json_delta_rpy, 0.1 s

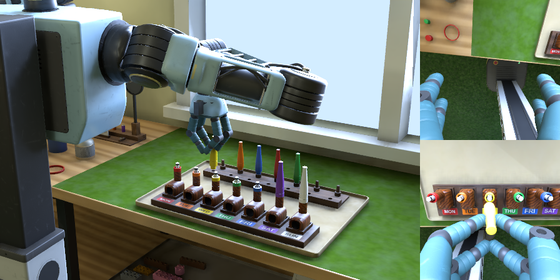R 351 -204 957, 0 0 -100, -9 -100 0, 6, tips 19 -11 130, 19 12 130, -19 4 128, -19 -6 128. L 323 181 1087, 0 0 -100, 0 -100 0, 112, tips 19 66 131, 19 -66 131, -19 -66 131, -19 66 131. Base. Camera -828 -816 1439, 84 43 -33, 46 -89 -1

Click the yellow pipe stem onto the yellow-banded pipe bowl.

{"right": {"position": {"x": 2.3, "y": -0.2, "z": -1.3}, "rotation": {"roll": -0.4, "pitch": 0.0, "yaw": 0.0}, "grip": 0.00}}
